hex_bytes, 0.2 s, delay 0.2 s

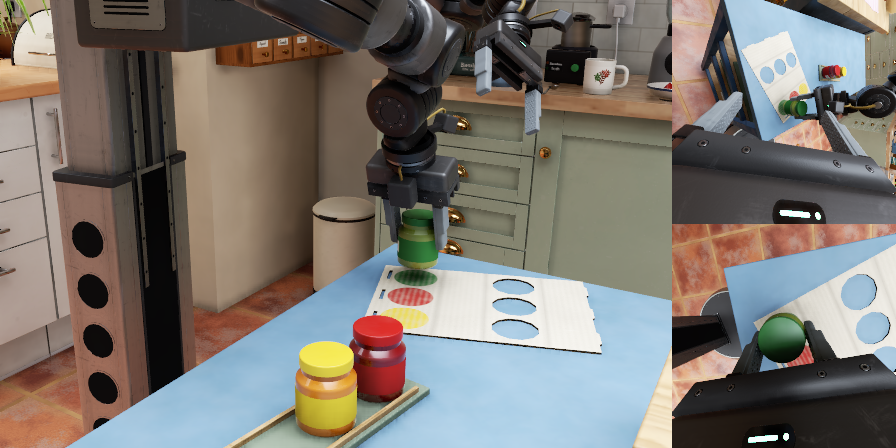R 116 330 949, 15 94 31, 89 0 -46, 54. L 255 172 1074, -11 69 -72, -73 -55 -42, 110. Base. Camera 396, 0 31 95, 100 -1 0

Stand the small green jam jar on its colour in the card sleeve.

7DD7FA8368008008009E3800800800800800800000800800800
